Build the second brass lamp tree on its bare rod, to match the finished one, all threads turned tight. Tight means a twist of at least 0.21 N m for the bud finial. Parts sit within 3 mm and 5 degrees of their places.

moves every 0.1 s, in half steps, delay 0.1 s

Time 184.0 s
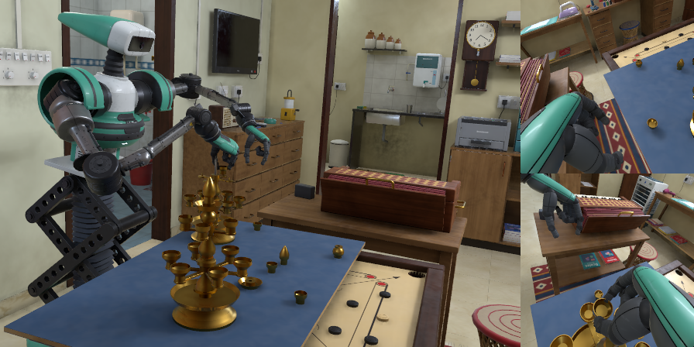C512 R473582669489592537595499533013t516529624i515568625m507545563r490543556l478541551e396577597 L498585724487593467407500536029t515483624i515423625m506457574r490460566l479461559e424523809

hold
hold
hold
Rt500507499i501493499
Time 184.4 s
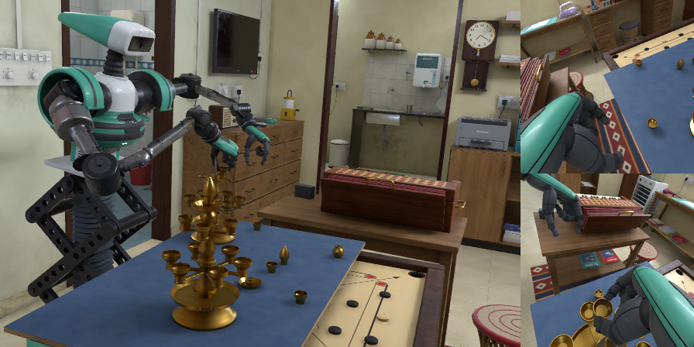C512 R473583669489592537595499533013t517529624i515568625m507545563r490543556l478541551e396577597 L498585724487593467407500536029t515483624i515423625m506457574r490460566l479461559e424523809

R500498498t499500500i500499500
Rt500499500i500501500
R500494498t500499500i500502500
R504472493t500498500i500502500
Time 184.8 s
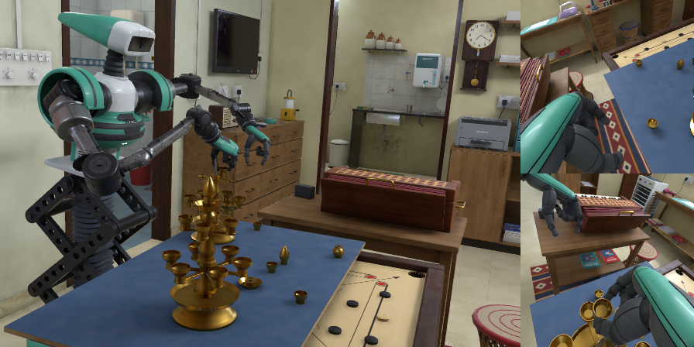C512 R473583669489592537595499533016t516527625i515570625m507545563r490543556l478541551e396577597 L498585724487593467407500536029t515483624i515423625m506457574r490460566l479461559e424523809

R511444488500502500500t500501500i500499500
R527422479500506500500t500494500i500504500m500500501r500499501l500500501
R545416473500510500500t499490500i500507500m500499505r500498504l500499503
R571436466500514500500i500506500m500499506
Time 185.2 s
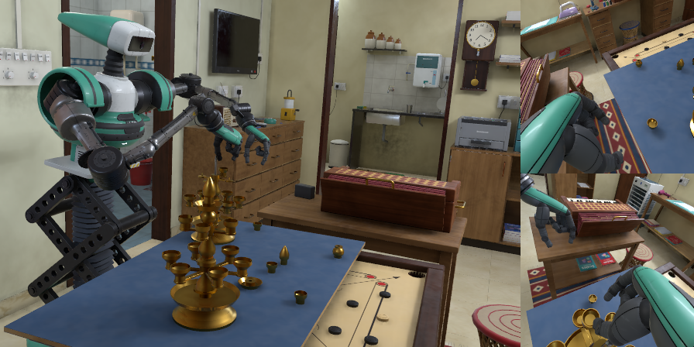C512 R477571666490592537595498530019t516524625i515572625m507545563r490543556l478541551e400573596 L498585724487593467407500536029t515483624i515423625m506457574r490460566l479461559e424523809

R589466457500518500500m500500506r500498506l501498506
R588504441498520500500i500501500m499500506r500500504l500500504
R575530424498522500500m499499505r500500504l500500502
R557552412498522500500m500499504r500500502l500500502
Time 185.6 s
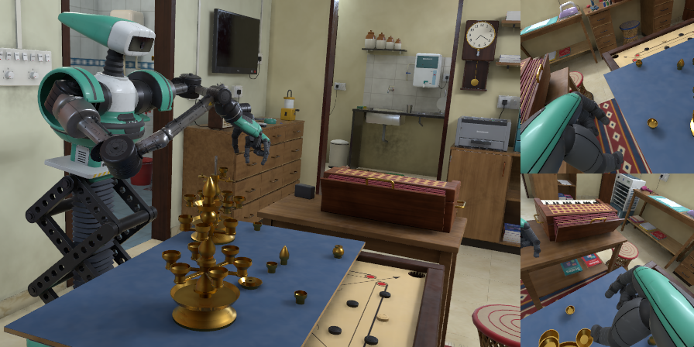C512 R493567656494593537598499518029t515516625i515577625m506544571r490541562l478540557e408565599 L498585724487593467407500536029t515483624i515423625m506457574r490460566l479461559e424523809

R543560405500524500500r500500502
R533564403500524500500r500500502
R527564403498524500500r500500502l501500501
R522566405498524500500l501500501
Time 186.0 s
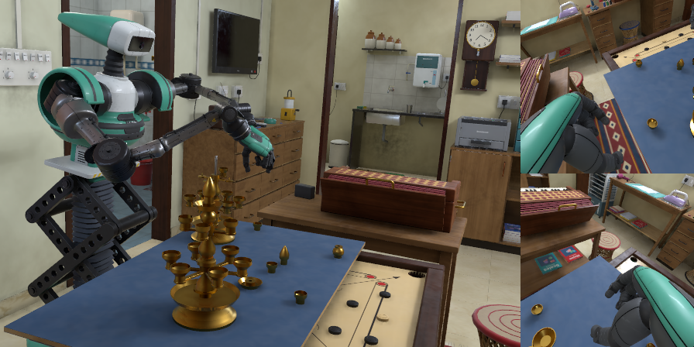C512 R502578637499593538600500502029t515516625i515578625m506543574r490541565l478539558e404567596 L498585724487593467407500536029t515483624i515423625m506457574r490460566l479461559e424523809

R518568404498524500500r500499501
R514568403498524500500
R514568403498524500500e477508485
R514570407498524500500
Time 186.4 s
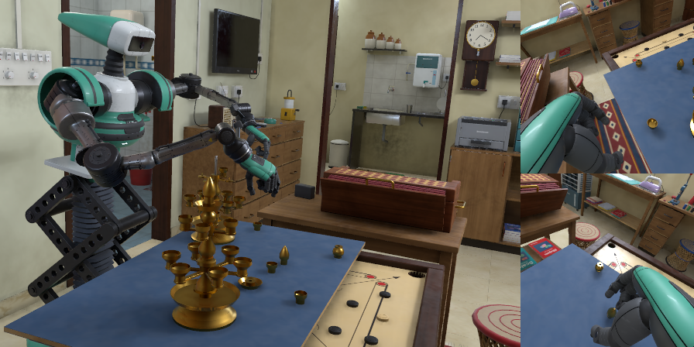C512 R506592617505593536599500486029t515516625i515578625m507543574r490540566l479539559e399570593 L498585724487593467407500536029t515483624i515423625m506457574r490460566l479461559e424523809

R516570407498522500500
R515574411500520500500
R516576413500518500500
R516576426498516500500
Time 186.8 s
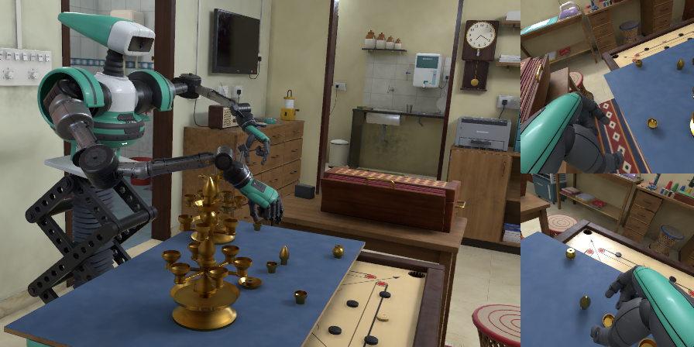C512 R509607598510593535596501472029t515516625i515578625m507543574r490540566l479539559e397571592 L498585724487593467407500536029t515483624i515423625m506457574r490460566l479461559e424523809

R515570440498512500500
R512560464498508500500
R510548484
R507526497498502498500
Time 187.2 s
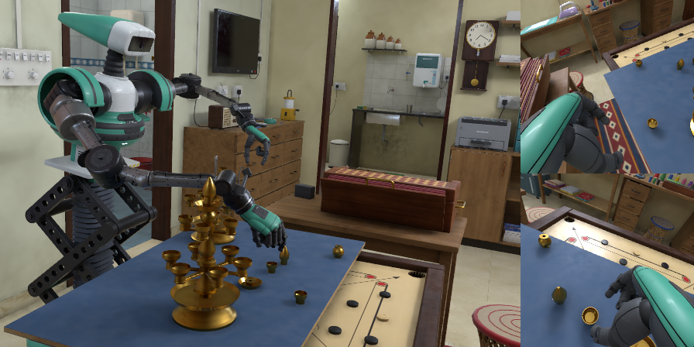C512 R511621587512593534594501465029t515516625i515578625m507543574r490540566l479539559e400572595 L498585724487593467407500536029t515483624i515423625m506457574r490460566l479461559e424523809

R502510500
hold
hold
hold
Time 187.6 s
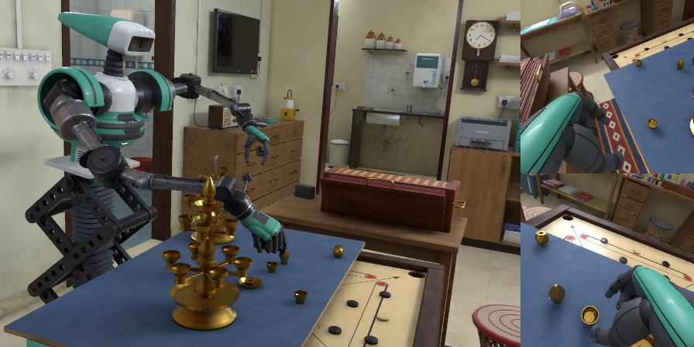C512 R512623587513593533593500464029t515516625i515578625m507543574r490540566l479539559e400572596 L498585724487593467407500536029t515483624i515423625m506457574r490460566l479461559e424523809

R502518511t500501500i500499500
R504536519t500506499i501495499m500500499r500500499
R506544522t500502500i500498500m499500500r500501500
R505536513t500503500i500498500
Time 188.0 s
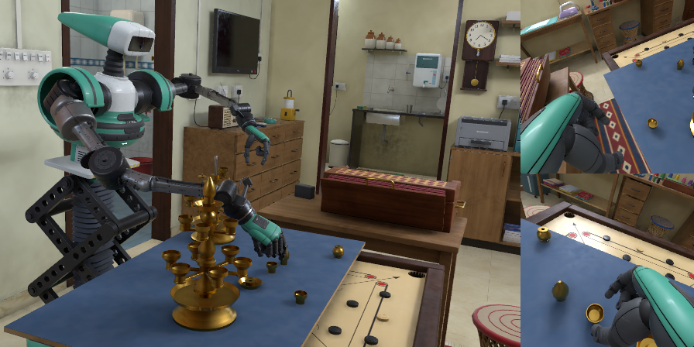C512 R512628590513593534593500464025t515519624i515575625m506543574r490540566l479539559e401573598 L498585724487593467407500536029t515483624i515423625m506457574r490460566l479461559e424523809

R502528509t500506499i500494499m500500499r500500499l500500499
R501520506t500504500i500496500m500500501r500499500l500499500
R500512502t500504500i500496500
Rt499502501i499498501l500500501
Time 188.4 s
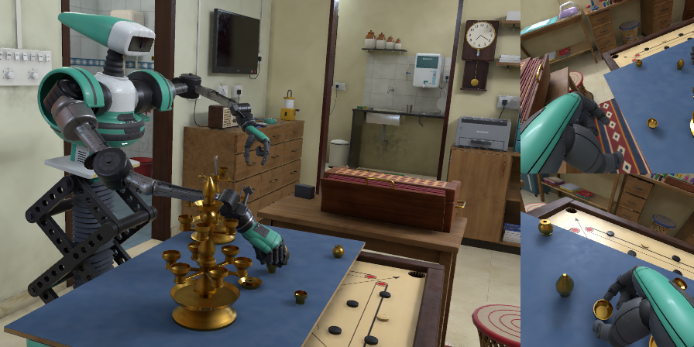C512 R513634591513593533593500464018t516523624i515571625m506543574r490540566l479539559e403574601 L498585724487593467407500536029t515483624i515423625m506457574r490460566l479461559e424523809

R502500500t500503500i500497500r500501500
Rt500504500i500496500
R500500500t500505500i500495500
Rt500499500i500498500
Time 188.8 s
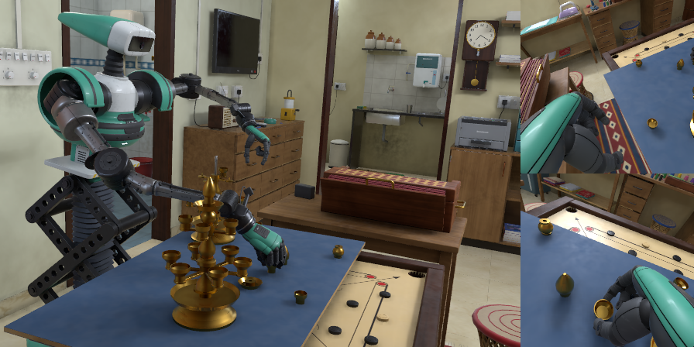C512 R513634591513593533593500464014t515526625i515569626m506543574r490541566l479539560e403574601 L498585724487593467407500536029t515483624i515423625m506457574r490460566l479461559e424523809

Rt500504499i500495499m500500499r500500499l500500499
Rt500510497i501490497m500500497r500500497l500500497
Rt501515496i502487496l501500497
Rm500500497r500500497
Ri502487497m500500497r500500497l501501498
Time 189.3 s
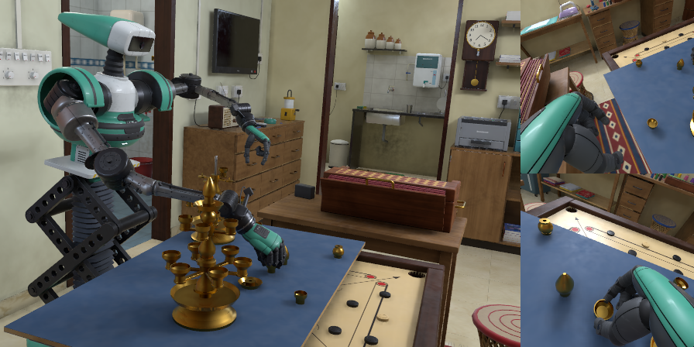C512 R513634591513593533593500464013t515527624i515567625m506543572r490541564l479539557e403574601 L498585724487593467407500536029t515483624i515423625m506457574r490460566l479461559e424523809

R500494502m500500497l501500498
R497482503m500500497r500500497l500500498
R494470507m500500497r500500497l500500498
R491460512
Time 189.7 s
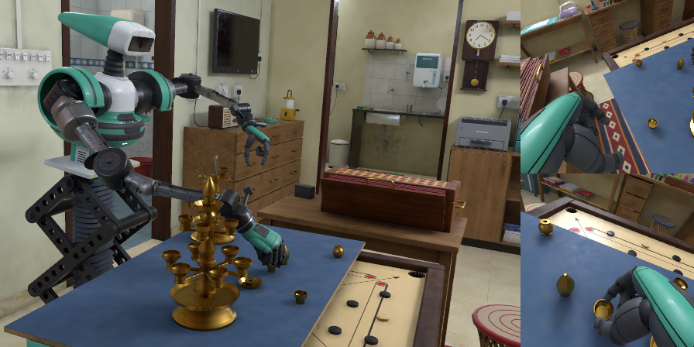C512 R513633592513593533593500464012t515528624i516567625m506543569r490540561l479540555e402574600 L498585724487593467407500536029t515483624i515423625m506457574r490460566l479461559e424523809

R485450523500496500500m500500497r500501497l500501498
R478440534500490500500e471500471
R472430547500484500500
R463424558502478502500m500501498r499501499l500501499
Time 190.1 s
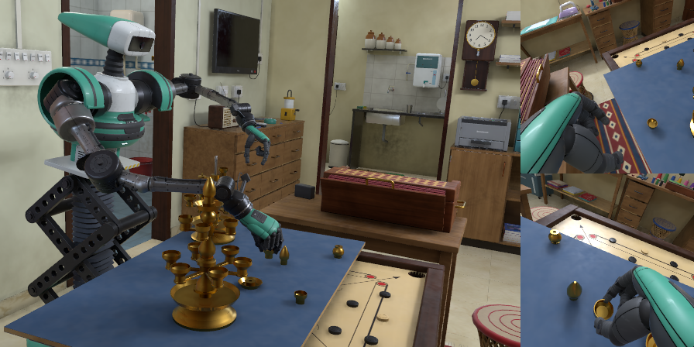C512 R510623596512594533594499467012t515528624i516567625m506543565r491541557l479540553e397575596 L498585724487593467407500536029t515483624i515423625m506457574r490460566l479461559e424523809

R459422567502474502500
R458420571502472500500
R456422574502472500500m500501499r500501499l500501499
R456424574502472500500
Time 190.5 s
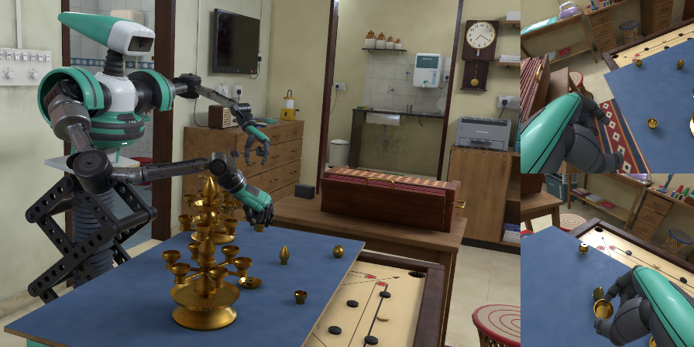C512 R503608609507594535598500482013t515528624i516567625m506544563r490542557l478541552e392575591 L498585724487593467407500536029t515483624i515423625m506457574r490460566l479461559e424523809

R454428574500472502500
R455428576500474502500
R458432573502478502500
R462440565502486500500
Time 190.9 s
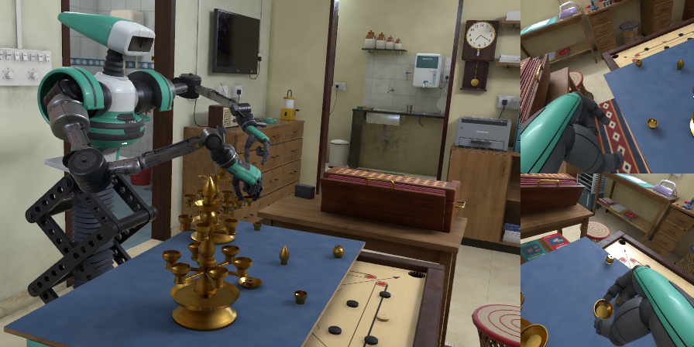C512 R493593624500594535600500500013t515528624i516567625m506545563r490543556l478542551e390573589 L498585724487593467407500536029t515483624i515423625m506457574r490460566l479461559e424523809

R472458547502492500500
R485480523
hold
hold
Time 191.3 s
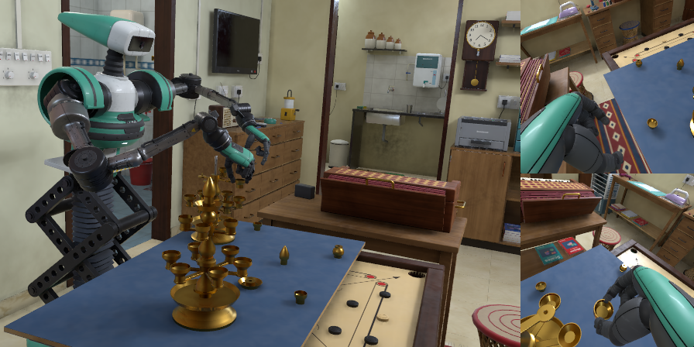C512 R488584633498593536600500506013t515528624i516567625m506545563r490543556l478542551e391573589 L498585724487593467407500536029t515483624i515423625m506457574r490460566l479461559e424523809

Rt502514496
hold
B505497500
B513491500
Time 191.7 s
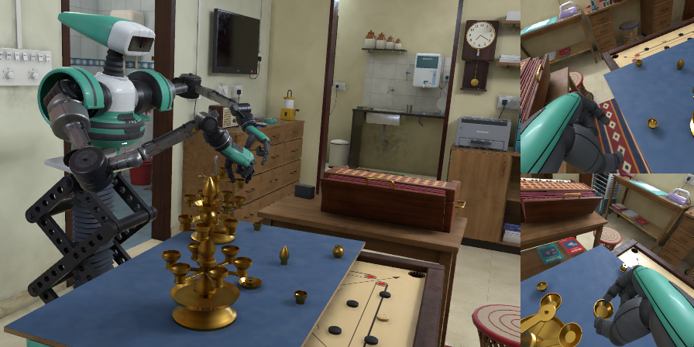C512 R488584633498593536600500507013t516528624i516567625m506545563r490543556l478542551e391573589 L498585724487593467407500536029t515483624i515423625m506457574r490460566l479461559e424523809

B522485500
B529480500
B534476500
B537474500
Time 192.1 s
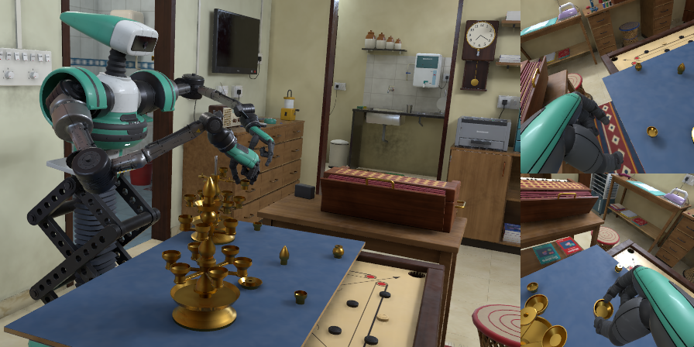C512 R493584626498593536600500507013t516528624i516567625m506545563r490543556l478542551e396573581 L503585717487593467407500536029t515483624i515423625m506457574r490460566l479461559e429523801

B537474500
B534476500
B528480500
R498496502 B521485500
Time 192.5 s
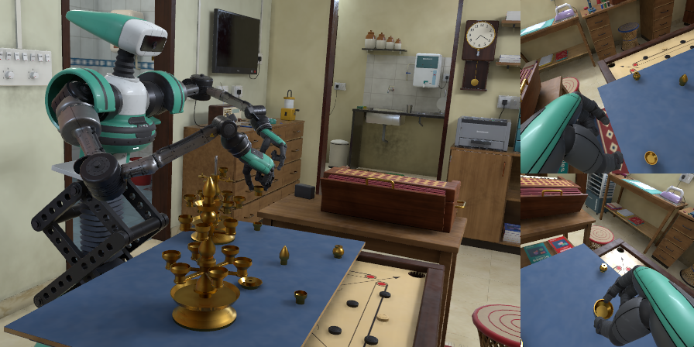C512 R503585611498593536600500507013t516528624i516567625m506545563r490543556l478542551e406573566 L514585701487593467407500536029t515483624i515423625m506457574r490460566l479461559e439523786

B513491500
R495496505498500500500
hold
hold
